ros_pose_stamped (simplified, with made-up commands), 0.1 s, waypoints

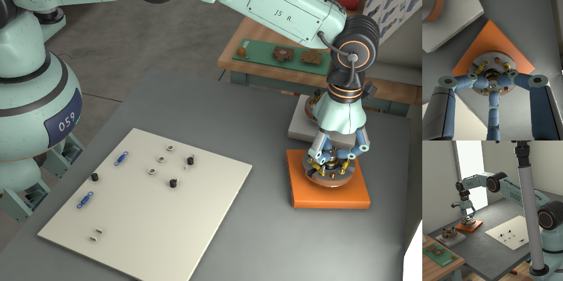R 673 0 75, 0 -1 -100, 49 -87 1, 19, tips 0 -17 132, 18 7 132, -13 11 132. Base. Camera 666 -708 717, -24 70 -67, 95 32 0
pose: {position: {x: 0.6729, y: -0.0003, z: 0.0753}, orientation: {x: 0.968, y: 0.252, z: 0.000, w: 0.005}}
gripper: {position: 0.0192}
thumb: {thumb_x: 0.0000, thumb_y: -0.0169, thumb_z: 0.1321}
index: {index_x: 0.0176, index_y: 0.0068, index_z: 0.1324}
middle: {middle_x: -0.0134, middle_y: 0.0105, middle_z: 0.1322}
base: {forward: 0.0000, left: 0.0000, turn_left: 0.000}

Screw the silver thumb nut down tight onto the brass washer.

pose: {position: {x: 0.6741, y: -0.0003, z: 0.0757}, orientation: {x: 0.980, y: 0.198, z: 0.000, w: 0.007}}
gripper: {position: 0.0047}
thumb: {thumb_x: 0.0000, thumb_y: -0.0032, thumb_z: 0.1228}
index: {index_x: -0.0054, index_y: -0.0011, index_z: 0.1154}
middle: {middle_x: 0.0032, middle_y: -0.0027, middle_z: 0.1163}
base: {forward: -0.0007, left: 0.0000, turn_left: 0.000}
